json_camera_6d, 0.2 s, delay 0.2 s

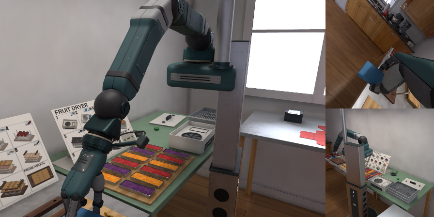R -153 222 473, -3 97 26, -43 22 -87, 29, tips 15 16 125, 15 75 125, 6 45 63. Base. Camera 548, 2 -97 -26
{"arm": {"position": [-0.153, 0.222, 0.473], "rotation": [0.900, 0.135, -0.414, -0.435, 0.220, -0.873], "gripper": 0.029, "thumb": [0.015, 0.016, 0.125], "index": [0.015, 0.075, 0.125], "middle": [0.006, 0.045, 0.063]}, "base": [0.000, 0.000, 0.000]}

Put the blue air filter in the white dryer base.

{"arm": {"position": [-0.231, 0.167, 0.527], "rotation": [0.822, 0.161, -0.546, -0.569, 0.197, -0.798], "gripper": 0.014, "thumb": [0.016, 0.036, 0.121], "index": [0.017, 0.057, 0.122], "middle": [0.006, 0.045, 0.063]}, "base": [0.000, 0.000, 0.000]}
